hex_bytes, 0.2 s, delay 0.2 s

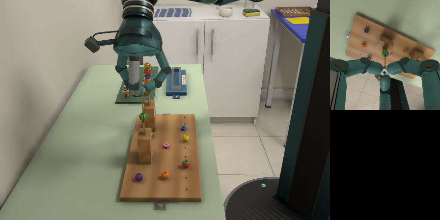R -59 314 631, 0 100 0, 15 0 99, 10, tips 0 -14 136, 11 7 136, -12 7 135. Base. Camera 504, -1 49 87, 100 3 0

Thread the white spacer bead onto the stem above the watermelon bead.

801801867800800800FFF8008117F68047EE7FF800800800800800800
